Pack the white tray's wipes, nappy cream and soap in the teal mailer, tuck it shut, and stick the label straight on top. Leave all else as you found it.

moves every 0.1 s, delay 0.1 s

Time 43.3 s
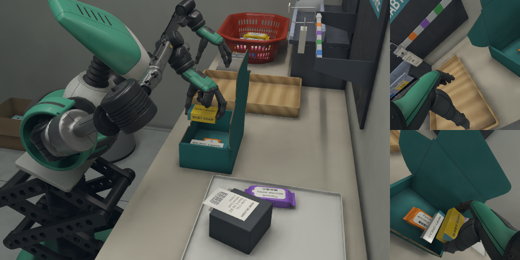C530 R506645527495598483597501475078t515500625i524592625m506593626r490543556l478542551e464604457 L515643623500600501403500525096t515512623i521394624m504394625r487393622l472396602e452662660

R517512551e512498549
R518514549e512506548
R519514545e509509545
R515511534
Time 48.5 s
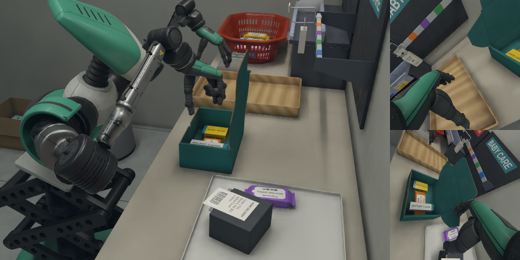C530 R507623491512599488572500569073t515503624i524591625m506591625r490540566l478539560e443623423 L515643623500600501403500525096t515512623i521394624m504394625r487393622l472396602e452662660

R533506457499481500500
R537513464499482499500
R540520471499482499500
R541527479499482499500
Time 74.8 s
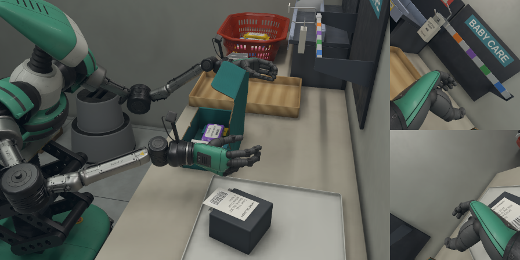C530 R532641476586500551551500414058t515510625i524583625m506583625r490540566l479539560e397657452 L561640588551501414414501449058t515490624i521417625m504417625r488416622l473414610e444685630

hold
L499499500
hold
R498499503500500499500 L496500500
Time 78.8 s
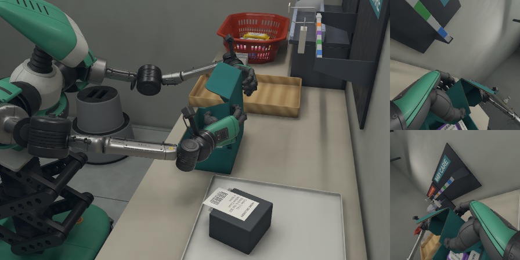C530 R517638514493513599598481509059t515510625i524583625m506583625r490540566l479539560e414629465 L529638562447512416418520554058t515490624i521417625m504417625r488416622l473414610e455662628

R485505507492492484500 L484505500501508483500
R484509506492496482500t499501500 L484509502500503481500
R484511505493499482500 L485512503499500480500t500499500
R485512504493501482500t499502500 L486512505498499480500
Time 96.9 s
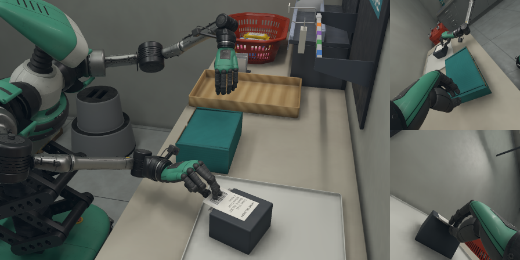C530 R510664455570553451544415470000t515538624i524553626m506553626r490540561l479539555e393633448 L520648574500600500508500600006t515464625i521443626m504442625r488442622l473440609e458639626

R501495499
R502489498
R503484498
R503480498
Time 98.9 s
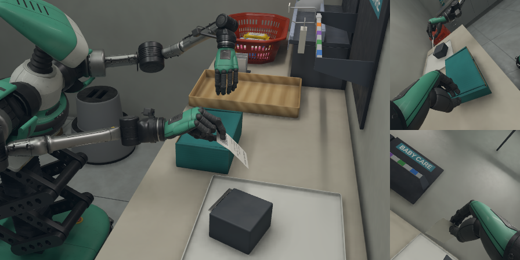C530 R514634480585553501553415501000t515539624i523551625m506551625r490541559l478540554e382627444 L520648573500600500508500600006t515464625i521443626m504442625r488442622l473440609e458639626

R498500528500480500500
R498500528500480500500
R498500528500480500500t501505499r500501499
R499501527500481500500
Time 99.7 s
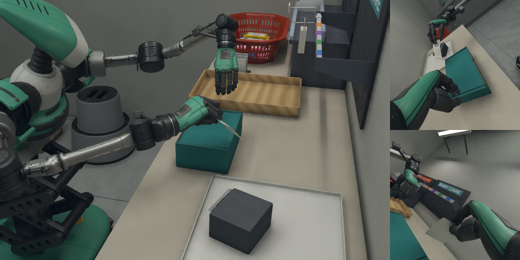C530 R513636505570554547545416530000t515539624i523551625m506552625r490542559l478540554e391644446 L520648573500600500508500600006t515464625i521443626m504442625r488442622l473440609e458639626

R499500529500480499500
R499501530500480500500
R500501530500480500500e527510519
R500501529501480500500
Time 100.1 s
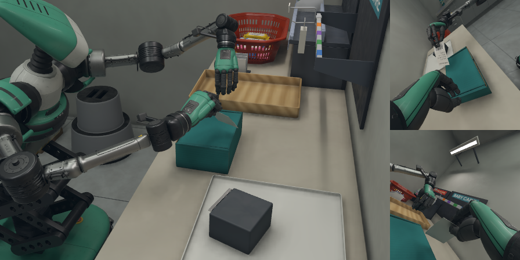C530 R512636519553553566533415542000t515539624i523551625m506552625r490542559l478540554e401649453 L520648573500600500508500600006t515464625i521443626m504442625r488442622l473440609e458639626

R500502529501480500500
R500500529501481500500
R500501529500482500500
R500501526500483500500
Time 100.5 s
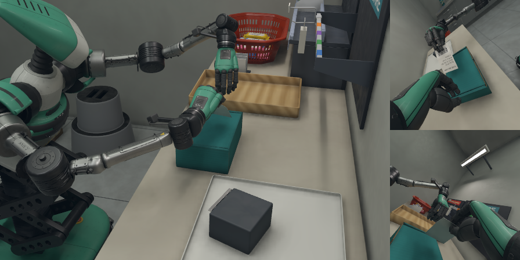C530 R511636530536553577522415548000t515539624i523551625m506552625r490542559l478540554e411651461 L520648573500600500508500600006t515464625i521443626m504442625r488442622l473440609e459639626

R500501519500487500500
R500500512500492500500
hold
hold
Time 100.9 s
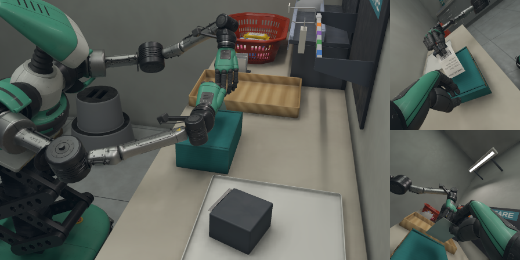C530 R511637537522553582514415551000t515539624i523551625m506552625r490542559l478540554e419649471 L520648574500600500508500600006t515464625i521443626m504442625r488442622l473440609e459639626

hold
hold
R500511500500501501500 L498501493
R500522499500503501500 L496503486
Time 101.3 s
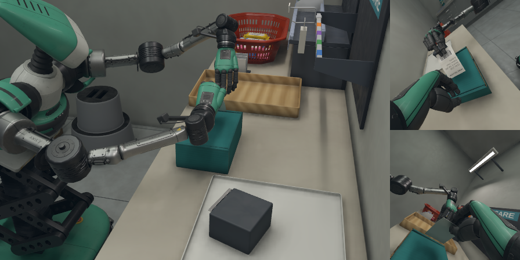C530 R511637537523553582514415551000t515539624i523551625m506552625r490542559l478540554e419649471 L520648573500600500508500600006t515464625i521443626m504442625r488442622l473440609e459639626

R500526498 L495504481
R499521496 L495504481
R498517494499500501500 L495503482
R497515492497500501500 L495503483
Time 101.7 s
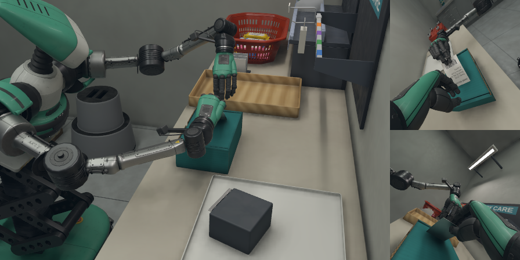C530 R511648535524553581517415551000t515539624i523551625m506552625r490542559l478540554e417654469 L518650565500600500508500600006t515464625i521443626m504442625r488442622l473440609e459641623

R497514492492500502500 L495504483
R497514492488500503500 L495506483
R498512494485500504500 L495507484
R498513496485500504500 L496508485
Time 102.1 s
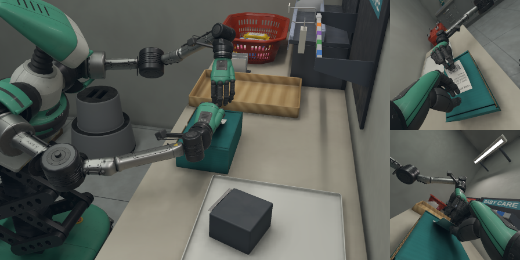C530 R510655532522566572520425563000t515539624i523551625m506552625r490542559l478540554e416651467 L515653558500600500508500600006t515464625i521443626m504442625r488442622l473440609e459643620

R498511497488500503500 L497509487
R499508497492500503500 L496510488
R499504498 L496510488
L497511489
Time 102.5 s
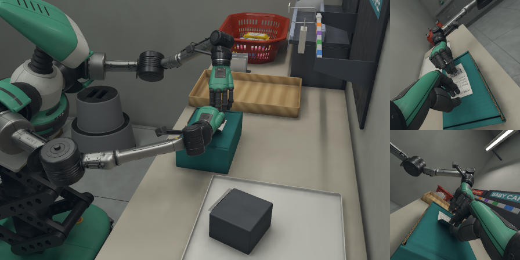C530 R510659531519575563523434572000t515539624i523551626m506552625r490542559l478540554e416648467 L514657552500600500508500600006t515464625i521443626m504442625r488442622l473440609e459646618

L497511490
R500499500 L497510491
L498505494e499501501
hold
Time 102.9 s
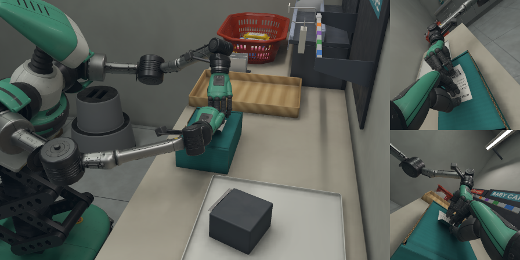C530 R510659530519575563523434572000t515539624i523551626m506552625r490542559l478540554e416648467 L513661549500600500508500600006t515464625i521443626m504442625r488442622l473440609e459648617

hold
hold
L500500500
L500501500
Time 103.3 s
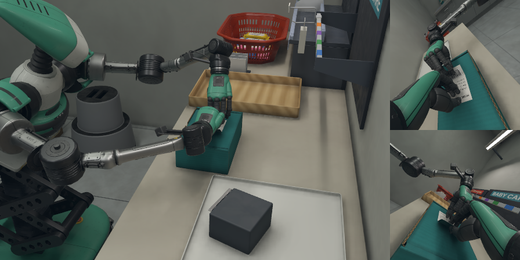C530 R510659530519575563523434572000t515539624i523551625m506552625r490542559l478540554e416648467 L513661549500600500508500600006t515464625i521443626m504442625r488442622l473440609e459647618

L500503500
L499506500
L500508500
L500508500
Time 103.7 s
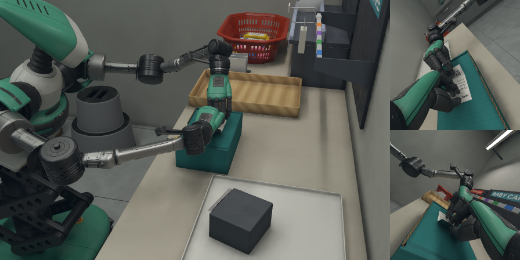C530 R510659531519575563523434572000t515539624i523551625m506552625r490542559l478540554e416648467 L513661549500600499508500600006t514464625i521443626m504442625r488442622l473440609e459648618

Lt501500500
hold
Lt502500500
hold
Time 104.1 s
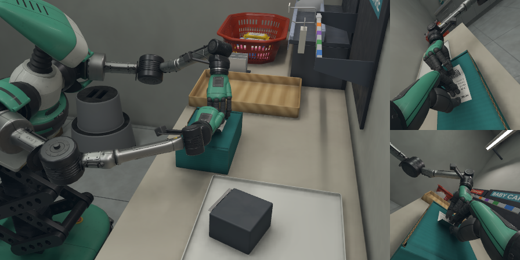C530 R509659530519575563523434572000t515539624i523551625m506552625r490542559l478540554e417648467 L513661548500600500508500600006t514464624i521443626m504443625r488442622l473440609e459648618

hold
Rt501503499i500499499m500499499
Rt500501500i500499500m500499500 Lt503499500i500499500
Rt500499500i500501500m500501500
Rt500498500i500502500m500502500
Rt500498500i500503500m500503500
Rt500497500i500504500m500503500 Li499499500
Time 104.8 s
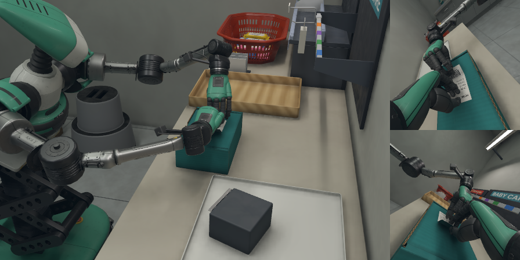C530 R509659531519575563523434572001t514537624i524553625m506554625r490542559l478540554e416648467 L513661549500600500508500600006t514464624i521443625m504443625r488442622l473440609e459648618

Rt501493500i500509500m500507500r500500502l500500502 Lt504499500
Rt501492500m500507500r500498503 Lm499500501
Rr500498504 Li500499500
Rt501494500i500502500r500498503l500500502
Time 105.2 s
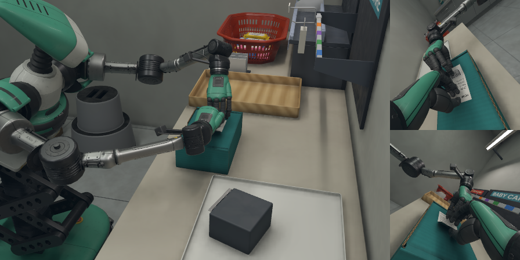C530 R509659531519575563523434572014t514532624i523561625m506561625r490540562l478540556e417648467 L513661549500600500508500600006t514464624i520443625m504443625r488442622l473440609e459648618

Rr500500502
R500501497t501495500r500500502l500500502 L501508500i501500500
R499501495 Lt503500500m500499501
R499500494t502495501r500500502
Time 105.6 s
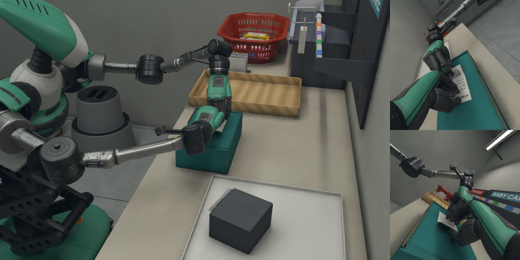C530 R509659531519575563523434572015t514531623i523561625m506562625r490539564l478540558e416648467 L513661549500600499508501600005t516463624i521442625m503444625r488442622l473440609e459648618

R499500492l501500501
R499500491t502494502r500501501 L501508501501500500500i500501500m500498501
R499500491 L501508501t501501500
R499500493t501493502l500499501 Lt500501500m501498501
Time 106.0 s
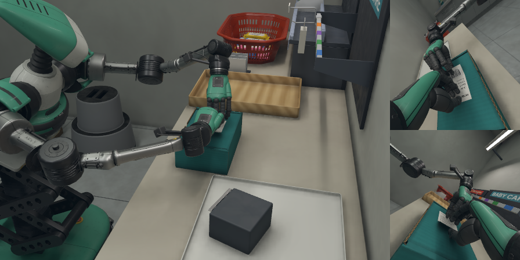C530 R509659529519575563522434572015t516532624i523561625m506562625r490540566l479540559e416648466 L513662548501600499509501600005t517463624i521442625m504444625r488442622l473440609e459648618

hold
Rt499494501 Lt499501501m501497502
Lt498501501i500500501
R501502500498500500500 Lt498499500i500501500m500499500
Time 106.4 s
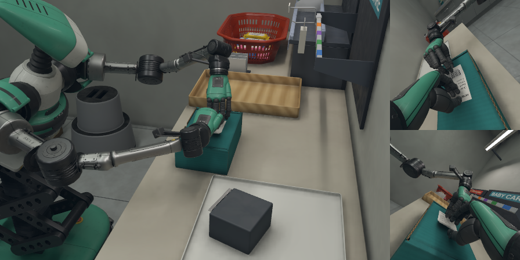C530 R508658527519575563523434572017t516530624i523561625m506562625r490540566l478539559e415648466 L513662548501600499508501600005t517463624i521443625m505444625r488442622l473440609e459648618

R501502500495500501500t498495501 L501509501t498494498i499504499m499501499
R501501499492500503500 Li500503499
R501501499490500503500t498495501 Lt499496499i500502499m500501500
R502501499492500502500 Lt499505502i500498501m500499501
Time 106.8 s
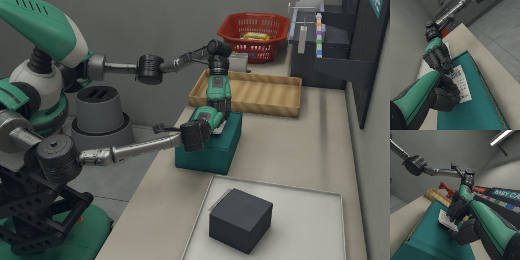C530 R508658527517580557524441577017t516530625i523561625m506562625r490540566l478539559e416646466 L513662548501600499508501600000t515458623i521444625m504444624r488442622l473440609e459648618

R501501500496500501500 Li500498501
Lm500498501
Lt500506501i500498501m500498501
Rt499496501
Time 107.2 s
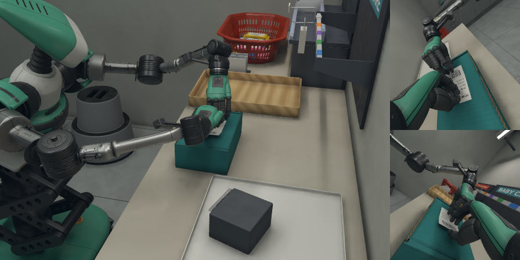C530 R508658527517584552525445580017t515530625i523561625m506562625r490540566l478539559e416643467 L513662548501600499508501600001t515460624i521444625m504444625r488442622l473440609e459648618

R502501500498500501500 Lt500507501i500497501m500498501
R502501499495500502500 Lm500498501
R501501499492500502500 Lt500505501
R501500499491500502500 Lm500498501
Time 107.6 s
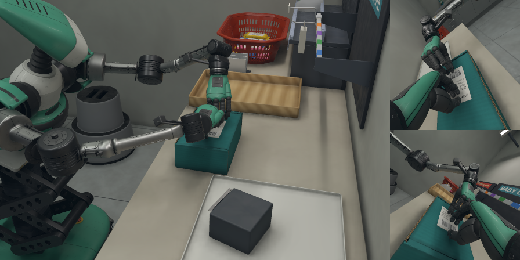C530 R508658526515587547526451583017t515530625i523561625m506562625r490540566l478539559e417640468 L513661548501600499508501600005t515464624i521443625m504443625r488442622l473440609e459648618

R501500499492499502500
Rt499497500 Li501497501
R501501500499500501500 Lm500497501
Rt500500499
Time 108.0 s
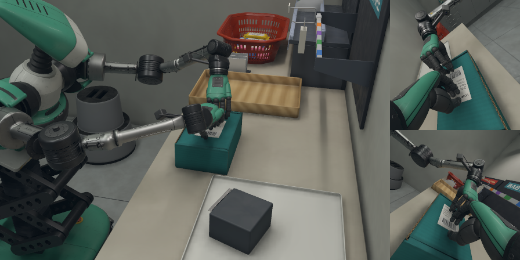C530 R508658526513590541526457587019t514528625i523561625m506562625r490540566l478539559e418638469 L513661548501600499508501600006t515464624i521443625m504443625r488442622l473440609e459648618

Li500496500
Rt500501500
Rt501503500 Lt499504502i500496501
R502501500t501504500
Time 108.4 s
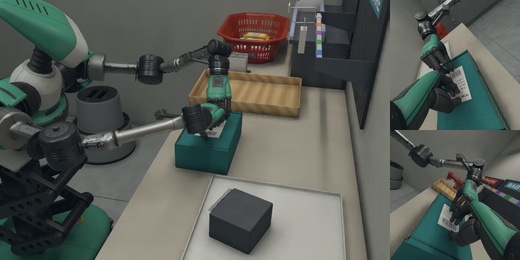C530 R508658526513590541526457587018t514528624i523561625m506562625r490540566l478539559e418638469 L513662548501600499508501600007t516464624i521442625m504442625r488442622l473440609e459648618

Li500498501
Lt498505501m499499501
Rt500501500 Li500499500
Li500499501
Lm500499501
R500499494 Lt499505501i500499500
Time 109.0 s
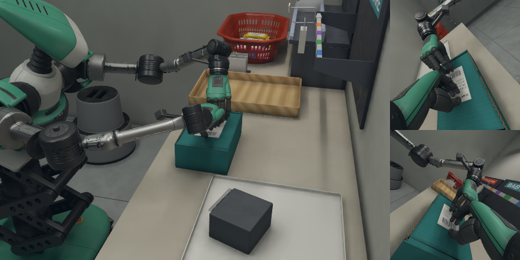C530 R508658526513590541526457586015t515532624i523561625m506562625r490540566l478539559e418638469 L513661548501600500508500600006t515463624i521442625m503442625r488442622l473440609e459648618

R498497485t500498500i500502500m500502500 Li501499500m500499501
R495491477t500492500i500508500m500508500
R494486473t500487500i500513500m500512500 Lm500499501
R493478470
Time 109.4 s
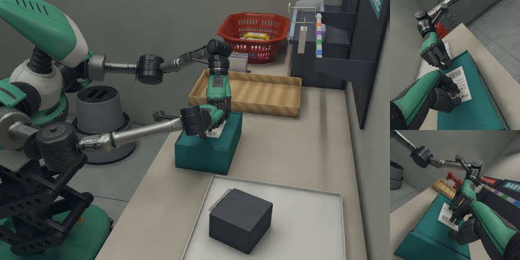C530 R506656519513590541527457586023t515528624i523566625m506566625r490540566l478539559e415637466 L513661548501600499509500600007t515464624i522442625m504443625r488442622l473440609e459648618

R492473465i500506500m500506500
R491471464t500498500 Lt498505501i499500500
R491472465
R494478473
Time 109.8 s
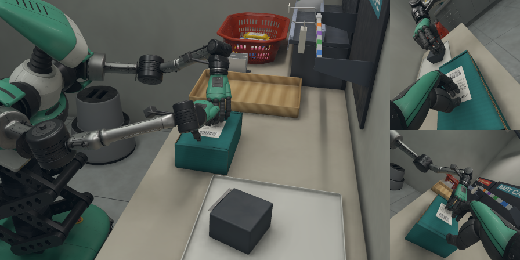C530 R502644504513590541526457586040t515519624i523574625m506574625r490540566l478539559e413632463 L513661548501600500508500600007t515464624i521442625m504443625r488442622l473440609e459648618

R496486481
R499493491 Li500501500m501499501
Li500501500
Li500501500
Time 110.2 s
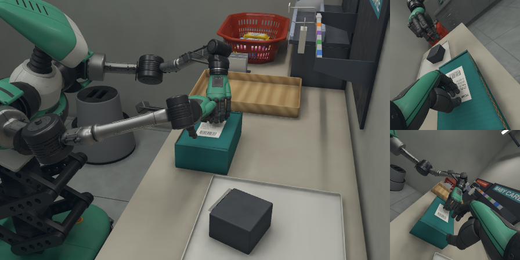C530 R500638497513590541526457586040t515519624i523574625m506574625r490540566l478539559e412630464 L513661548501600500508500600006t515464624i521442625m504443625r488442622l473440609e459648618

R501501500 Li500501500
L501501500500500500500m500498501
L501498497
L499495492500500501500m499498501
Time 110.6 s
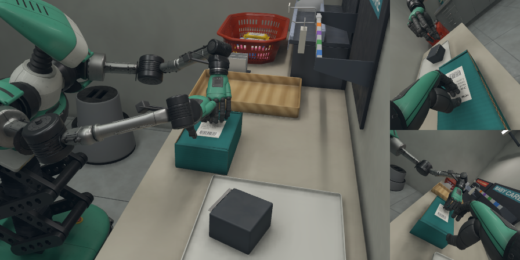C530 R501639497513590541527457587040t515519624i523574625m506574625r490540566l478539559e412630464 L513661548501600500508500600010t514467625i521443625m505442626r488442622l473440609e459648617

L495497482t500499500
L492502472t501496499m500501499
L494509477m500501499
L497512490t501497499
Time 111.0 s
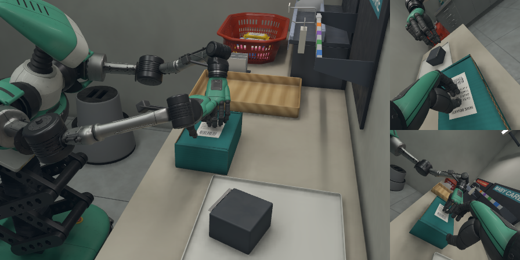C530 R500638497513590541526457587040t515519624i523574625m506574625r490540566l478539559e412630464 L511661539500600500508500600008t514466625i521443625m504442625r488442622l473440609e458647612

L499512499
Lt502496499
L501505496t503496500
L499498490t504496500i500499500
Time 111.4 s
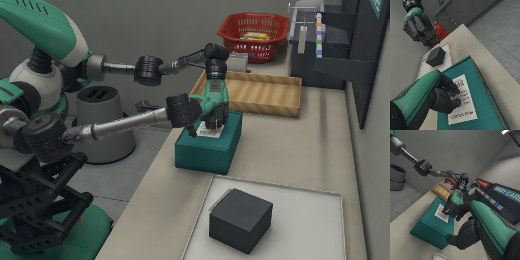C530 R500638498513591540526457587040t515519624i523574625m506574625r490540566l478539559e412630464 L510661539501600500508500600008t512466624i521443625m504443625r488442622l473440609e458647612

L496498480t504494499
L493501473t503495499
L493506479500500499500t500499500
L496510491t499502500
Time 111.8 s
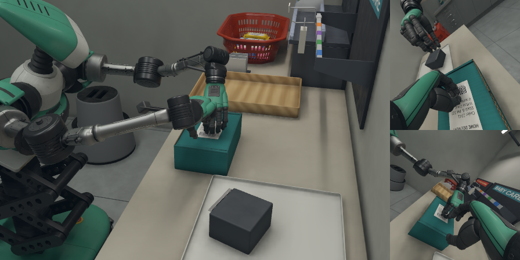C530 R501639497513590541527457586040t515519624i523574625m506574625r490540566l478539559e412630464 L508661530500600500509500600003t517462624i521444625m504443625r488442622l473440609e458646606

L500511499
R502502500 Lt499502500
L501511500i501497501
Lt499502501i501496501
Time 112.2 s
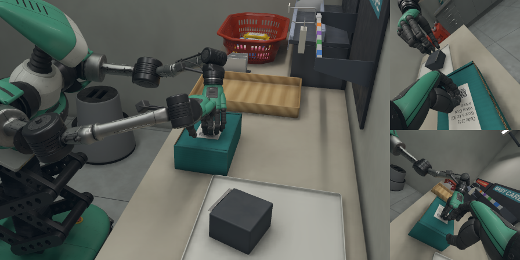C530 R500638498513590541526457587040t515519624i523574625m506574625r490540566l478539559e413630464 L508662529501600500508500600003t515463624i521445624m504444624r488442622l473440609e457646605

Li501496502m500498502
L501502501t499503502i500495502
L502491502t499506502i500493502m500495502r500497500l500498500
L505479512t500512501i500486501m500488501r500492500l500492500
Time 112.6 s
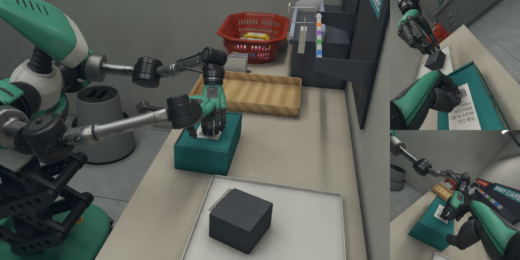C530 R501639498513590541527457587040t515519624i523574625m506574625r490540566l478539559e413630464 L508661529500600500508500600006t515464625i521442626m504443626r488442622l473440609e457646605

L507469526t500514499i500486499m500486499r500492499l500488500
L509472539t501515499i500486499m500484499r500488500l501488500
L511481546r500489500l500488500e503491525
L513487549m500494500r500489500e503492526
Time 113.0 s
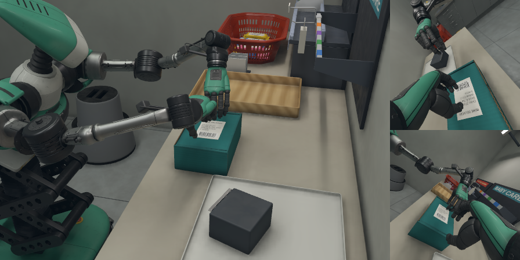C530 R501638497513590541526457587040t515519624i523574625m506574625r490540566l478539559e412630464 L512650544501600500508500600041t515481624i521425625m504424625r488429622l473426609e458640611

L514487549m500499500l499495500
L513486548t500501500
L511488546
L509491536
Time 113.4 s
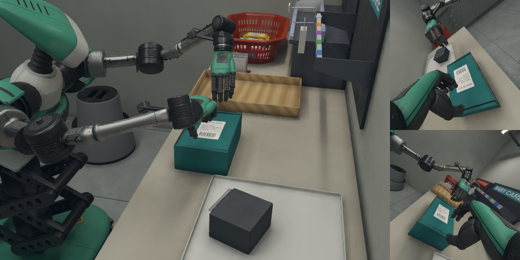C530 R501639497513590541526457586040t515519624i523574625m506574625r490540566l478539559e413630464 L518645564501600500508500600045t515483624i521423625m504423625r488423621l472421609e459636620

L507493525500500501500
L504496513
hold
hold
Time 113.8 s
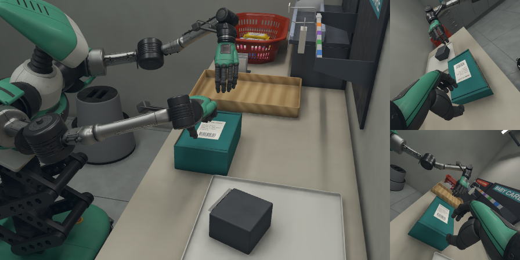C530 R501639497513590541527457587040t515519624i523574625m506574625r490540566l478539559e413630464 L520643571500600499509501600045t515483624i521423625m504423625r488423621l472421609e458634622

hold
hold
hold
hold
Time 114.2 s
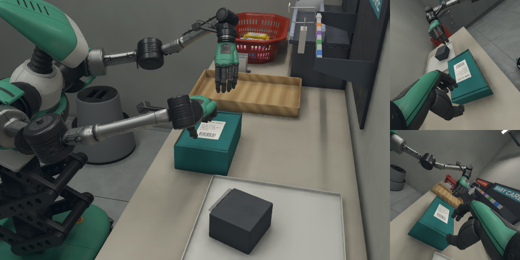C530 R501639497513590541527457587040t515519624i523574625m506574625r490540566l478539559e413630464 L520643571500600500508500600045t515483624i521423625m504423625r488423621l472421609e458634622

hold
hold
hold
hold
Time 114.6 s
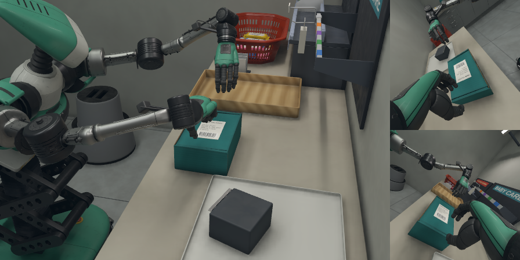C530 R501639497513590541527457587040t515519624i523574625m506574625r490540566l478539559e413630464 L520643570500600500508500600045t515483624i521423625m504423625r488423621l472421609e458634622

done
